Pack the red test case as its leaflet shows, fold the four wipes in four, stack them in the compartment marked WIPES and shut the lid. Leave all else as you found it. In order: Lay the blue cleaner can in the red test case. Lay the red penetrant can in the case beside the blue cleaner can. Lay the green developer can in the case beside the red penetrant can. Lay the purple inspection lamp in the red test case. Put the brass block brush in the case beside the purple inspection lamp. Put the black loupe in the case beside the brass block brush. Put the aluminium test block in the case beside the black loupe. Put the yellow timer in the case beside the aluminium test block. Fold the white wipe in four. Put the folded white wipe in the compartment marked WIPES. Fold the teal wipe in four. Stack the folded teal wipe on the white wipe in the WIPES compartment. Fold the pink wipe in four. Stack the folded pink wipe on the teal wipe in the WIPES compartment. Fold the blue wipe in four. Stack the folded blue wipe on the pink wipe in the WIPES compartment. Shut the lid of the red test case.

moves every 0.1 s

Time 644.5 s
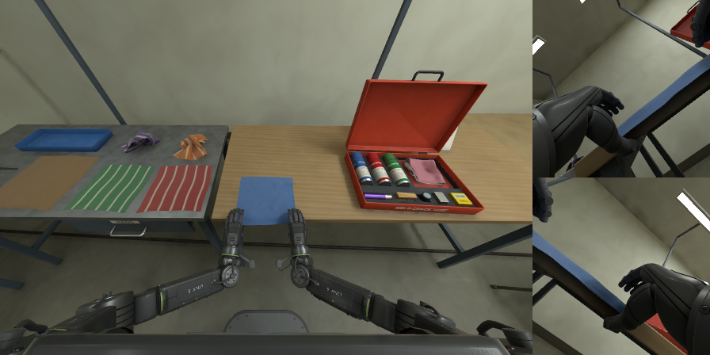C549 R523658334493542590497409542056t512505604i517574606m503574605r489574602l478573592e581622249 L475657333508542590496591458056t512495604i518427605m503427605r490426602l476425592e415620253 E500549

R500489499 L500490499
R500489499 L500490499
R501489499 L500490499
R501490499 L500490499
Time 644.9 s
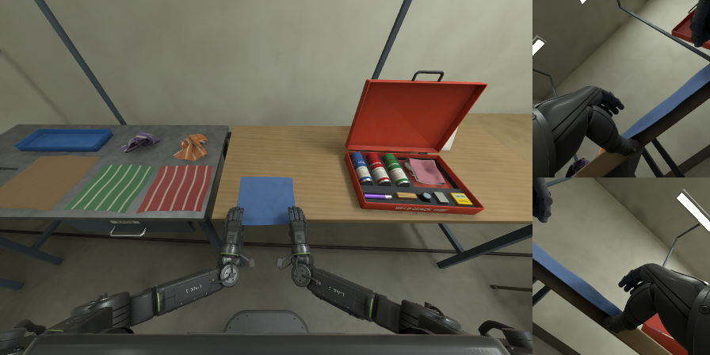C549 R523655334493543590497410542056t512505604i517574606m503574605r489574602l478573592e582621248 L475654333508542590496591458056t512495604i518427605m503427605r490426602l476425592e414619252 E500549

R500490498 L500490498
R500490498 L500490498
R500491498 L500492497
R500493498t500503500i500499500m500497500r500497500l499500499 L500493498t500496500i500503500m500503500r500503500l500503500
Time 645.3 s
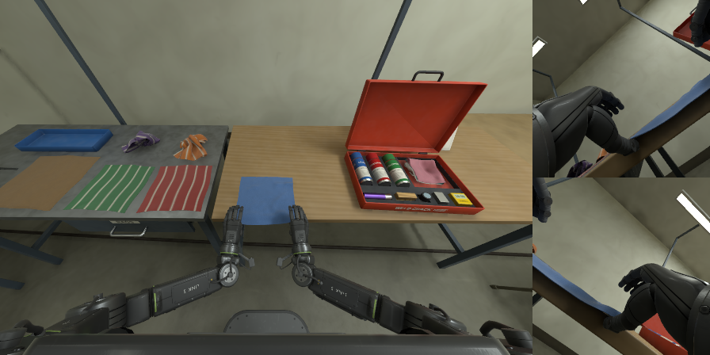C549 R523652333493543590497409542056t512505604i517574606m503573605r489574602l477573592e584621248 L475651333508542590496591458056t512495604i518427605m503427605r490426602l476425592e412619252 E500549

R500497498t500505500i500497500m500495500r500495500l499498499 L500497498t500494500i500505500m500505500r500505500l500505500
R500500498t500505500m500495500r500495500 L500500498t500494500i500505500m500505500r500505500l500505500
R500502498t500505500i500497500m500495500r500495500l500499499 L500502497t500495500i500505500m500505500r500505500l500505500
R500503498t500505500i500496500m500495500r500495500l500496500 L500503497t500496500i500505500m500505500r500505500l500505500
